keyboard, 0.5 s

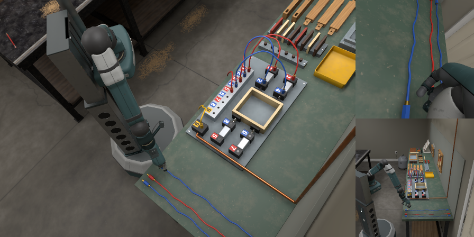R -278 1225 470, -9 97 21, 37 23 -90, 36, tips 15 12 112, 15 82 113, 6 43 74. Base. Camera 2100, -14 87 48, 99 16 0

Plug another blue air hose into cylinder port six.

> d43 f30 s36 q3
